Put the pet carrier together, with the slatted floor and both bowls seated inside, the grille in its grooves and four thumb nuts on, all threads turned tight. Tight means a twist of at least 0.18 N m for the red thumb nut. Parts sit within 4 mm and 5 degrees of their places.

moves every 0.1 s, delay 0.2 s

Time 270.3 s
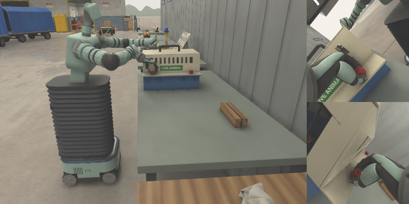C522 R497592615523597505595477521021t511523604i518557605m503557606e442558536 L492592699498597476503524597021t514478604i519444606m503445606e430560763

Rt504514496m501493497
Rt503511497i500492498m501495498 Lt498489497i499510497m501505498
Rt501504499i500497499m500498499 Lt499496499i500504499m500502499
R499498500500498500500t499500500i500501500m500501500 L500499500500498500500t500501500i500499500m500499500
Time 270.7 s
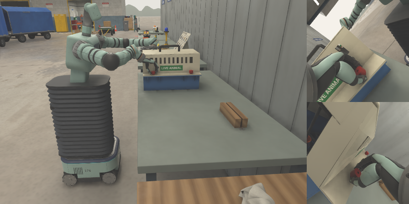C522 R497592615523597505595477521021t512523604i518557605m503556605e442558536 L491592699498597476503524597021t514479604i518445606m503445606e430560763

R499498500500494500500t499499500m500501500 L500499500500494500500t500501500i500499500
R499498500500488500500t499499500i500502500m500502500 L499498500500488500500t500501500i500498500m500498500
R499499499500474500500t500498500i500502500m500503500 L498498500500474499500t500502500i500498500m500497500
R498500498500461500500t500497500i500503500m500503500 L498499500501460499500t500504500i500497500m500496500
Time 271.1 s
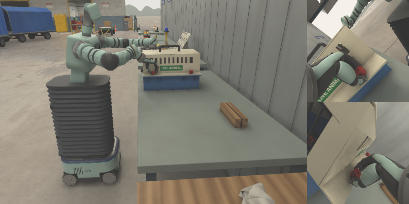C522 R497592615522597506593477527025t512521604i518558605m503558606e441557535 L492592699500597477496523597025t514481604i519443606m503443606e430560764

R499498498501458500500i500501500 L497498499500457500500t500503500i500497500
R501498497501460500500m500502500 L497498498499458499500t500501500m500498500
R502498497501462500500m500501500e504512504 L497499498500461499500t499499500i499498500
R502498499501463500500 L497499498500463500500i499499500
